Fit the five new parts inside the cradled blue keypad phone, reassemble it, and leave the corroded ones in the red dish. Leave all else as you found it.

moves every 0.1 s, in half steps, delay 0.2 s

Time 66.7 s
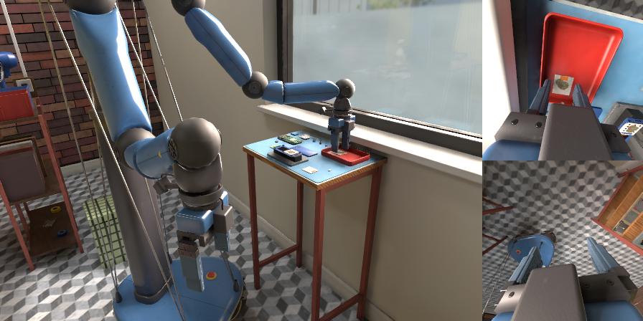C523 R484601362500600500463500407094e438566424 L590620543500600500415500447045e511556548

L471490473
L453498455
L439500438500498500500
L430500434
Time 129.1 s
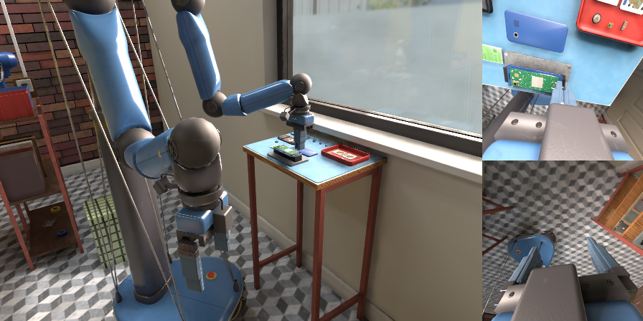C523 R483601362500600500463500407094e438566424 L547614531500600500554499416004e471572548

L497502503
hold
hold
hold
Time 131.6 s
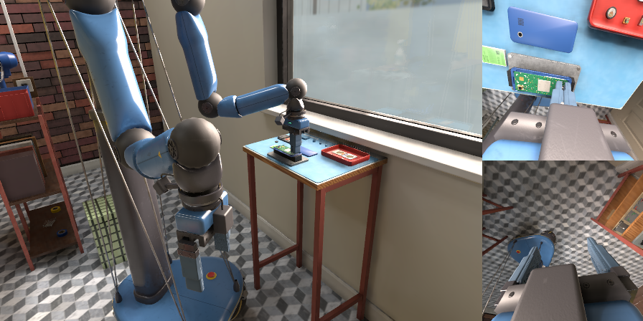C523 R484601362500600500463500407094e438566424 L546617531500600500553500415004e469572549

hold
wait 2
L499486502
L498472506500500500512
L495460524
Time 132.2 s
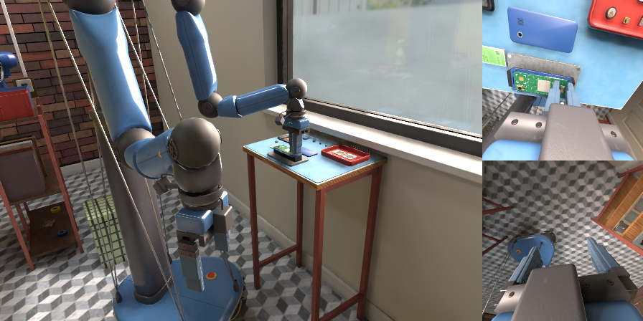C523 R484601362500600500463500407094e438566424 L546616532500600500553500415014e469572549

L491456545
L484472570
L479492592
L477508601
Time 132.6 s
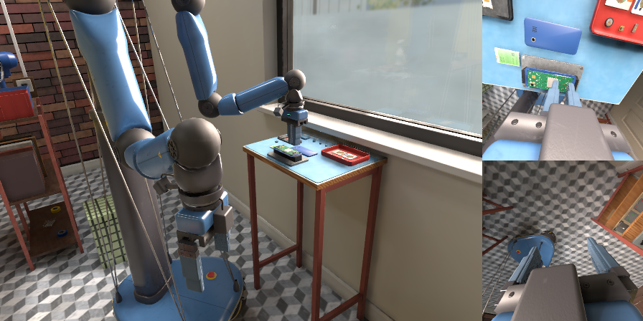C523 R484601362500600500463500407094e438566424 L544608541500600500553500415026e468572550

L476520603
L476536603
L478546604
L477548600
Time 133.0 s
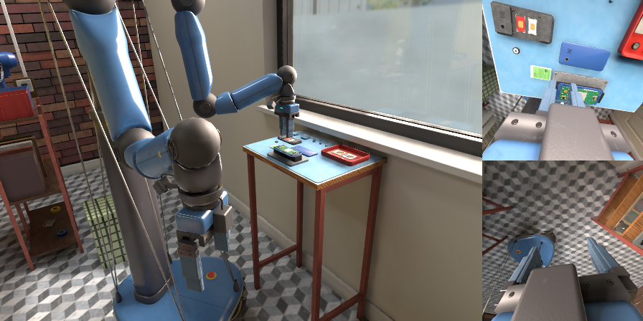C523 R483601362500600500463500407094e438566424 L539612564500600499553500415026e462573552

L479544592
L484534568
L490520541
L496510520
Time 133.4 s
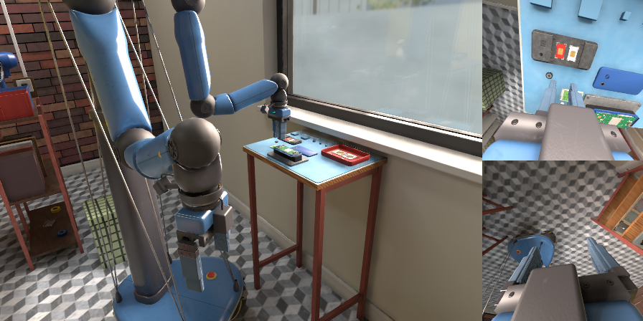C523 R484601362500600500463500407094e438566424 L534622584500600499553500415026e462573553

hold
hold
hold
hold
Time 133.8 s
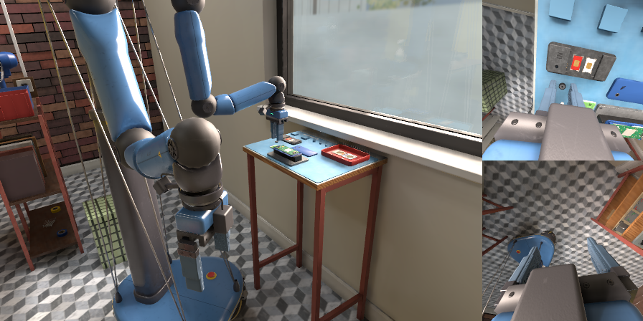C523 R484601362500600500463500407094e438566424 L534623586500600500553500415026e462573553

hold
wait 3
L500506500
L500512500500500500496
L498512499
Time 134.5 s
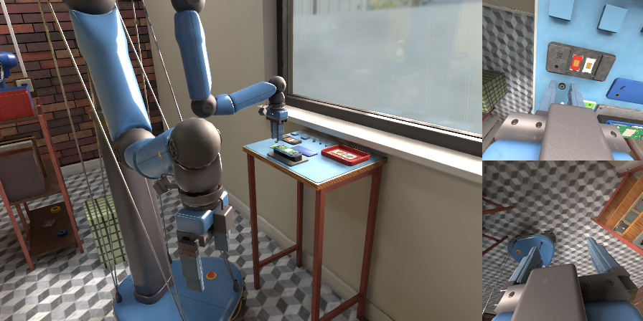C523 R484601362500600500463500407094e438566424 L534623586500600500553500415026e462573553

L498510499
hold
hold
hold
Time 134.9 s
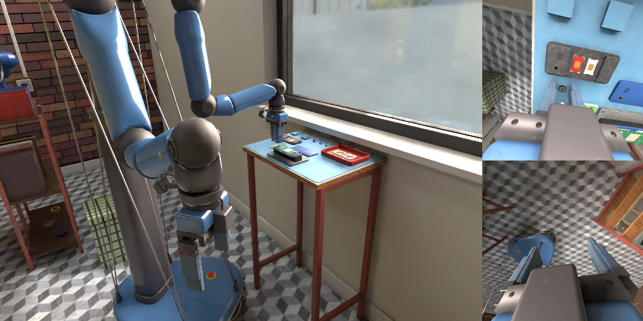C523 R484601362500600500463500407094e438566424 L534626586500600500553500415026e462573553

hold
hold
L500500500500500500496
hold
L500500500500500500496
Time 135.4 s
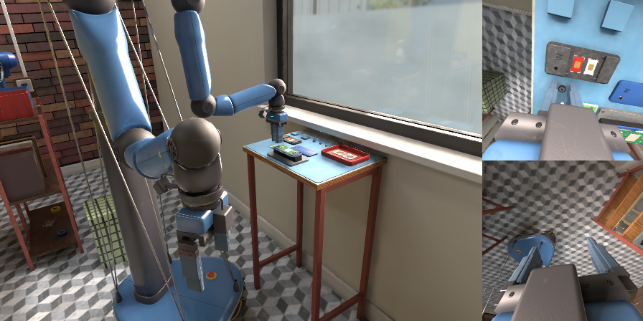C523 R484601362500600500463500407094e438566424 L534626586500600500553500415019e461573553

hold
L499500502500500500496
hold
L500492500
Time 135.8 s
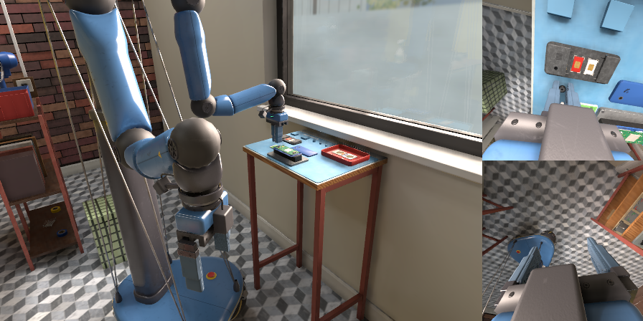C523 R484601362500600500463500407094e438566424 L534626586500600500553500415014e462573553

L501480498
L501462490500500500496
L502444473
L504444451
